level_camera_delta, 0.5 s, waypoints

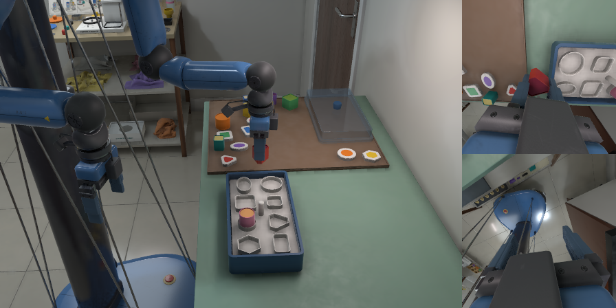R -290 627 750, 0 100 0, -23 0 -97, 94. L 60 688 1026, 0 100 1, -13 1 -99, 38. Base. Camera 793, -2 56 83, 100 3 0

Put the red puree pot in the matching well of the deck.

L526483297499537500489 B500500500
